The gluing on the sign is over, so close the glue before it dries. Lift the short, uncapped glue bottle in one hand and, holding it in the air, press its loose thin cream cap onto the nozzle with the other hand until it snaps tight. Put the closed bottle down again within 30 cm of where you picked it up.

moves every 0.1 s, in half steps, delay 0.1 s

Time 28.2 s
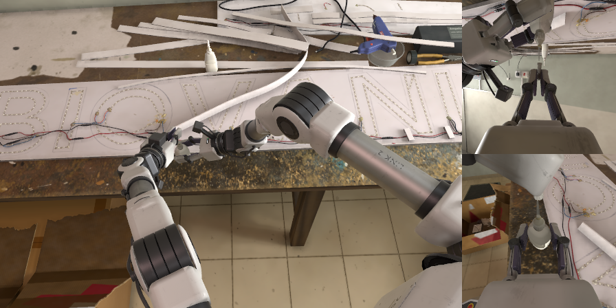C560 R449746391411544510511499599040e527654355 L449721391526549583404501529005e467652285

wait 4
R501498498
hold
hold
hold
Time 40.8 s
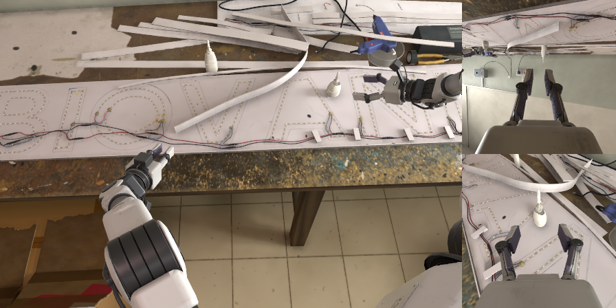C560 R590745445425544549554499584070e631654376 L443717374526549583404502529022e462636280

hold
hold
hold
hold
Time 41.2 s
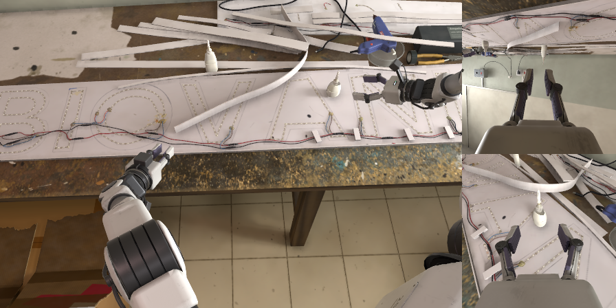C560 R590746445425544549554499584070e631654376 L443717374526549583404502529022e462636280

hold
hold
hold
hold
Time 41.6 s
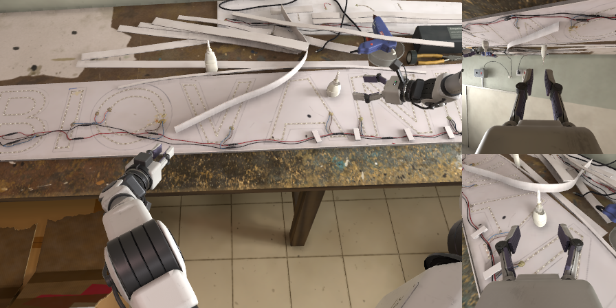C560 R590746445425544549554499584070e631654376 L443717374526549583404502529022e462636280

done
